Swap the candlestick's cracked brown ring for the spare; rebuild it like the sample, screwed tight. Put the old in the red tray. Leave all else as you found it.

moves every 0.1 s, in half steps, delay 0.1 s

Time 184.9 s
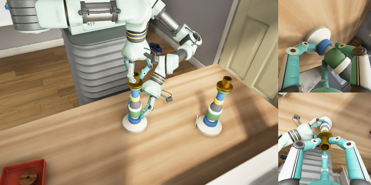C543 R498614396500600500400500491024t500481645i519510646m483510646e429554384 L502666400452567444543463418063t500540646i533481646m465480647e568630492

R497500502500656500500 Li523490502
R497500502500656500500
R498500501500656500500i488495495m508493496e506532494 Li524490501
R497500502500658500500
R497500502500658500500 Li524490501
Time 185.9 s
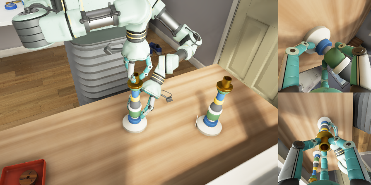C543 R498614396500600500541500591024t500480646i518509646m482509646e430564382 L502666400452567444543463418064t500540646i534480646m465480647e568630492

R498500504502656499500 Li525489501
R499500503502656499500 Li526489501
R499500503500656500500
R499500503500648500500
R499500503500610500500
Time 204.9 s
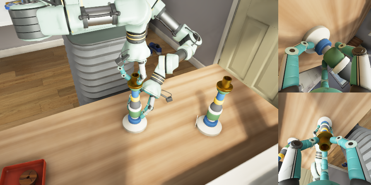C543 R498615396500600500444500583036t500474646i522513646m478513646e429558383 L502666399452567444543462418065t500540646i535480647m465480647e568630492

R498498501500344500500
R498498501500346500500
R498498501500346500500
R497498499500344500500
R497498499500344500500e499490503
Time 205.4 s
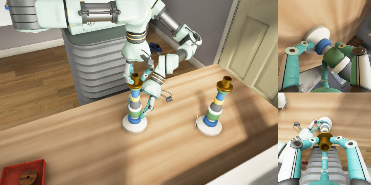C543 R498615396500600500400500494036t500474646i522513646m478513646e429553384 L502666399452567444543462418065t500540646i535480647m465480647e568630492

R497498499499344498500
R498498501500344500500
R498498501500344500500
R498498501500344500500
R498498501500344500500
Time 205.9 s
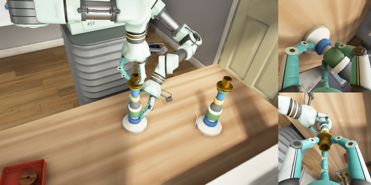C543 R498615396500600500464500407036t500474646i522513646m478513646e429549386 L502666399452567444543462418065t500540646i535480647m465480647e568630492

R497498499500344500500
R497500499500344500500
R497498499500344500500
R500498500499352498500
R498498501500390500500
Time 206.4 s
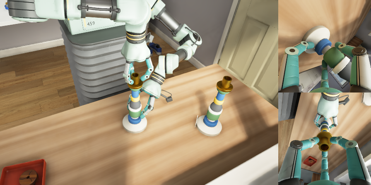C543 R498615396500600500554500416036t500474646i522513646m478513646e429547386 L502666399452567444543462418065t500540646i535480647m465480647e568630492

hold
R497498499500472500500
hold
hold
hold
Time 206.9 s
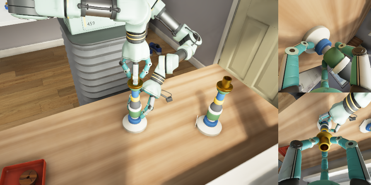C543 R498615396500600500587500450036t500474646i522513646m478513646e429546387 L502666399452567444543462418065t500540646i535480647m465480647e568630492

R499500498500502500500t500503500i497498500m503498500
Rt500509500i496498500m504498500
R499500498500504500500t500504500m504498500
R497500499500504500500t500499500i496498500m504498500
R499500498500504500500i501500500m504498500
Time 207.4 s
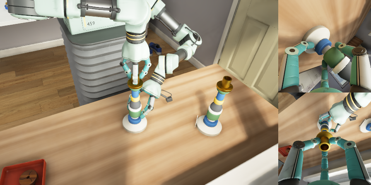C543 R498615396500600500586500450028t500478647i519511647m481511647e429546387 L502666399452567443543462418065t500540646i535480647m465480647e568630492

R497500499500512500500t500503499i498499499m501499499
R498500501500548500500t500507498i493496497m506497497
R498498501500590500500t500509497i491495496m508495496
R498498501500624500500i491495496
R498498501500640500500i491496496
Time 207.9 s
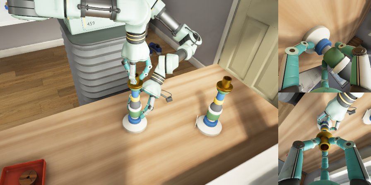C543 R498615396500600500569500428025t500479646i518510646m483511646e429547387 L502666399452567444543462418065t500540646i535480647m465480647e568630492

R498498501500648500500e500520493
R500498500500650500500
R500498500500650500500
R500498500500650500500
R499498498500650500500i491496496m508494495
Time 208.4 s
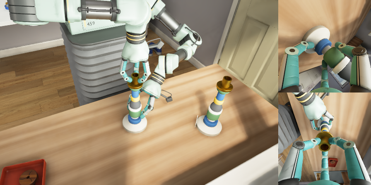C543 R498615396500600500479500402025t500479646i518510646m483511646e429549386 L502666399452567444543462418065t500540646i535480647m465480647e568630492

R499498498500650500500t500508497i490496496m510493495
R499498498500650500500t500509496i489495495m511492494
R500498500500650500500i488495495
R500498500500652500500i489495495
R500498500500652500500
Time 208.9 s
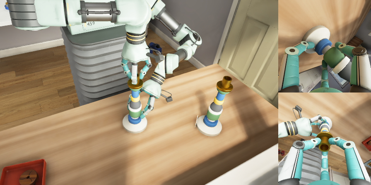C543 R498615396500600501406500465025t500480646i517510646m483510646e429552385 L502666399452567443543462418065t500540646i535480647m465480647e568630492

R499498498498650501500
R497498499498650501500e503526493
R499498498500650500500
R497498499500650500500
R499498498500650500500t500507497i491496496m510494495
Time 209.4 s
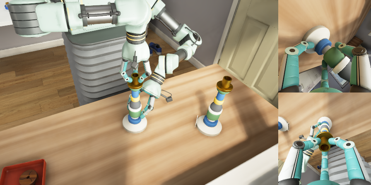C543 R498615396500600500427500568025t500480646i517511646m483511646e429557383 L502666399452567443543462418065t500540646i535480647m465480647e568630492

R499498498500650500500t500508497i489495495m511493495
R499498498500652500500 Li527485500
R497498499500652500500t500508497m511492494
R497498499500650500500
R497498499500650500500
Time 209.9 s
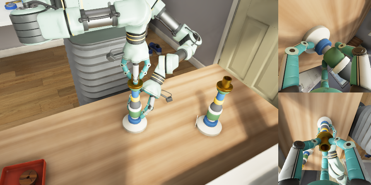C543 R498615396500600500508500600025t500480646i517511646m483511646e429561382 L502666399452567443543462418065t500540646i535480647m465480647e568630492

R498498501500650500500
R498498501500650500500e508536497
R498498501500650500500
R497498499501650502500
R497498499501650502500
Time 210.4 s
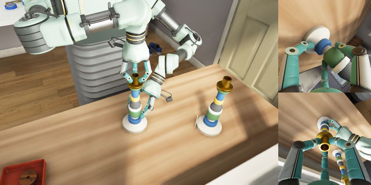C543 R498615396500600500588500547025t500480646i517511646m483511646e430567382 L502666399452567443543462418065t500540646i535480647m465480647e568630492

R498498501500644500500
R498498501500606500500
R498498501500562500500
hold
R497498499500510500500
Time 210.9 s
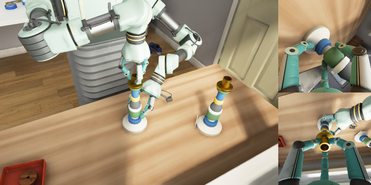C543 R498615396500600500597500475025t500480646i517511646m483511646e431572382 L502666399452567443543462418065t500540646i535480647m465480647e568630492

Rt500509496i487496494
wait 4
R499498498 Li527486500
R501498497
hold
hold
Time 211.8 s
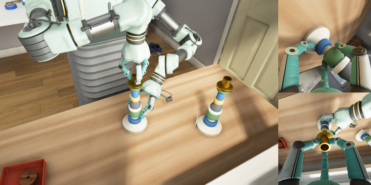C543 R498615396500600500596500472024t500480646i517511646m483511646e431572382 L502666399452567443543462418065t500540646i535480647m465480647e568630492

hold
R499498498500498500500t500505499i494497498m506496498
R499498498499492498500t500501500i499500500m500500501
R499498498499474498500t500499500i501501500m499501500
R499500498500450500500t500498499i502502499m498501499 Li527485500
R499500498500416500500t500497499i502502499m497502499
R498500501500388500500
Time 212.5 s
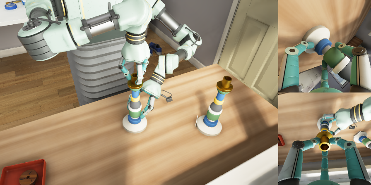C543 R498615395500600500599500483029t500477647i519512646m482511646e431572382 L502666399452567443543462418065t500540646i535480647m465480647e568630492

R498498501500368500500t500499500
R497498502500360500500e497474502
R498498501500358500500i501500501m499500501
R497498499500356500500t500499501i502500501m499500501
R497498499500356500500m499500501
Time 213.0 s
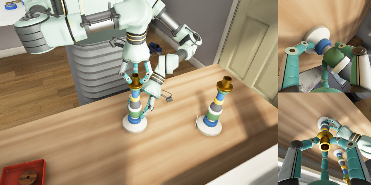C543 R498615396500600500579500561033t500476646i521513646m479513646e430566382 L502666399452567443543462418065t500540646i535480647m465480647e568630492

R497498499500356500500m499500500
R498498501502356499500
R498498501502356499500
R498498501500354500500
R497498499500354500500
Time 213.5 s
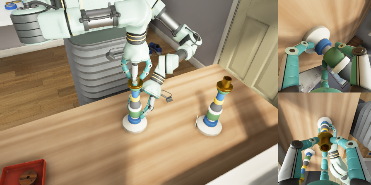C543 R498616396500600500496500600036t500474647i522513646m478513646e429560383 L502666399452567443543462418065t500540646i535480647m465480647e568630492

R497498499500354500500
R497498499500356500500
R498498501502356499500
R498498501502356499500
R500498500501354497500e499488503
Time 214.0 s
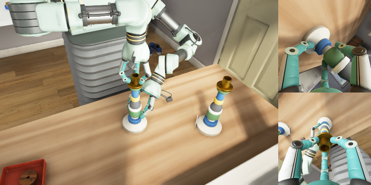C543 R498616395500600500410500545036t500474647i522513646m478513646e429554384 L502666399452567443543462418065t500540646i535480647m465480647e568630492

R498498501499362498500
R498498501499398498500
R497498499500440500500
hold
hold
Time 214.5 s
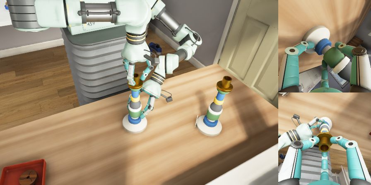C543 R498615396500600500403500476036t500474647i522513646m478513646e429553385 L502666399452567443543462418065t500540646i535480647m465480647e568630492

hold
hold
R498498504500502500500t500505500i497498500m503498500
R496496505t500506500i496497500m504498500
R496496505499504498500t500506500i496497500m504498500
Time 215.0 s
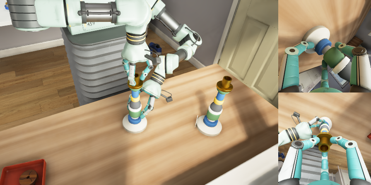C543 R498615396500600500404500473032t500477647i521512647m479512647e429553385 L502666399452567443543462418065t500540646i535480647m465480647e568630492

R497496502499504498500i496497500m504497500
R498498501500506500500t500501499i499500500m504497500
Rt500505498i495497498m504498498
R498500501500504500500t500512495i488493494m511494494
R497500499500510500500t500514494i485491492m514492492
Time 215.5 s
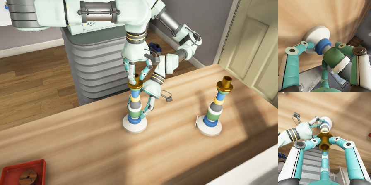C543 R498615396500600500403500476025t500480647i518510647m483511646e429552385 L502666399452567443543462418065t500540646i535480647m465480647e568630492

R497498499500536500500
R497498499500566500500
R497498499500592500500
R497498499500604500500m512491494
R497498499500610500500
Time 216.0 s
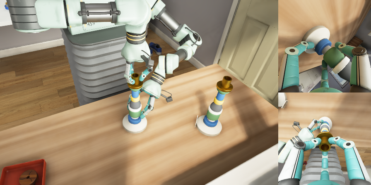C543 R498615396500600500400500509024t500481647i518510646m483511646e429553384 L502666399452567443543462418065t500540646i535480647m465480647e568630492

R497498499500610500500
R497498499500610500500e501522494
R496498501500610500500
R498498501500612500500
R497498502500612500500i485493493m512490493 Li527486500
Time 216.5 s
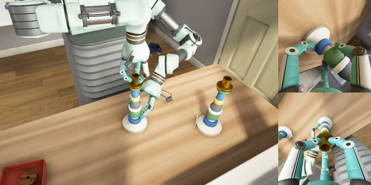C543 R498615396500600500438500578024t500481647i518510646m483511646e429557383 L502666399451567443543462418065t500540646i535480647m465480647e568630492

R497498502500612500500
R497498502500610500500
R498498501500610500500
R498498501500610500500t500513494i484493492m513490492
R498498501500610500500t500515493i482492491m515489491
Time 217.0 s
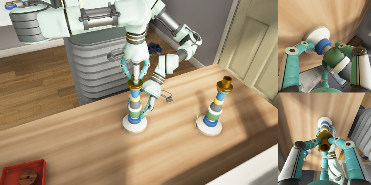C543 R498615396500600500500500600024t500481647i518510646m483511646e429560383 L502666399452567444543462418065t500540646i535480647m465480647e568630492

R498498501500612500500e505528497
R498498501502612499500
R498498501502612499500t500516492i480491489m516487490
R498498501500610500500t500517492i479490488m517486489
R498498501500610500500
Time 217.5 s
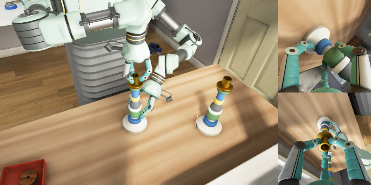C543 R498615396500600500567500574024t500481647i518509646m483511646e430565382 L502666399452567444543462418065t500540646i535480647m465480647e568630492

R498498501500610500500
R498498501500612500500
R498498501500612500500
R498498501500606500500
R498498501499578498500i478492488m516485489
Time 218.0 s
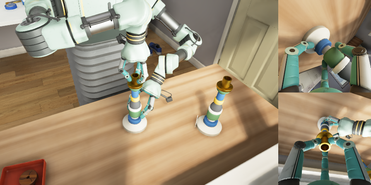C543 R498616396500600500600500510023t500481647i518509646m484511646e431569382 L502666399452567444543462418065t500540646i535480647m465480647e568630492

R498498501499546498500
hold
hold
hold
Ri477493488m515484489
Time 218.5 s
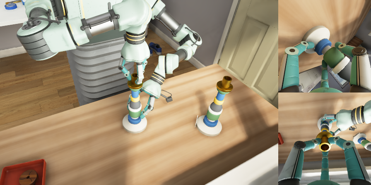C543 R498616396500600499599500483023t500481647i518508646m484511646e431571382 L502666399452567444543462418065t500540646i535480647m465480647e568630492

Rt500513495i483494492m512489493
R498498501500500500500t500504498i494498498m504496498
R498498501500498500500t500499500i501500500m499500500
R498498501500496500500t500498500i502501500m498501500
R500500500500494500500t500497500i502502500m497501500
R500500500500492500500t500496500i503503500m497501500
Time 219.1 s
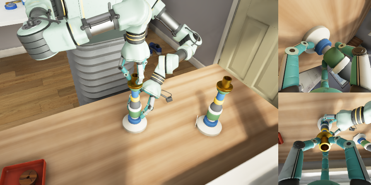C543 R498615396500600499599500484028t500479647i521509646m482513646e431571382 L502666399452567443543462418065t500540646i535480647m465480647e568630492

R500498500500492500500t500491500i505505500m492503500
R498498501500492500500t500493500m494502500
R498498501500490500500i503503500m495501500 Li526485500
R497498499500474500500
R497498499500450500500
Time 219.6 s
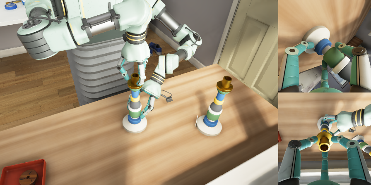C543 R498616396500600499600500490043t500470647i526514646m475515646e431571382 L502666399452567443543462418065t500540646i535480647m465480647e568630492

R497498499500418500500
R498498501500392500500e496484501
R498498501500374500500 Li527485500
R498498501500366500500
R497498499500362500500
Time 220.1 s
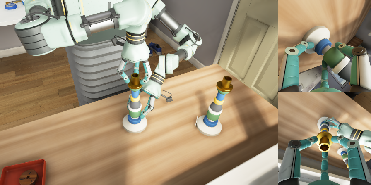C543 R498616396500600499583500556044t500470647i526514647m474515646e430567382 L502666399452567443543462418065t500540646i535480647m465480647e568630492

R497498499500368500500
R497498499500402500500
R498498501500442500500
hold
hold
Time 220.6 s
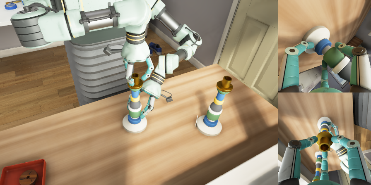C543 R498616396500600500536500593044t500470647i526514647m474515646e429563382 L502666399452567443543462418065t500540646i535480647m465480647e568630492

hold
hold
Rt500505500i496498500m503498500
R500498500502502499500t500513500i490495500m510494500
R500498500503504501500t500512500i490495500
Rt500506500i495498500m506496500 Li527486500
